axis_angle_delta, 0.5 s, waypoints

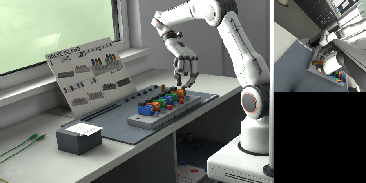R 507 -188 94, 3 20 -98, -99 11 -1, 23, tips 21 44 176, 33 89 178, 8 89 178, -14 58 93, -30 56 82. Base. Camera -564 1422 656, 61 -74 -29, -78 -62 -8

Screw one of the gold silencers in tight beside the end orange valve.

position: 0.2 -0.1 0.5; rotation: -0.05 -0.18 0.98 62.2; gripper: 2.4; thumb: 0.0 0.0 0.0; index: 0.0 0.0 0.0; middle: 0.0 0.1 0.0; ring: 0.0 0.0 0.1; little: 0.0 -0.1 0.2
base: 0.0 0.0 0.0
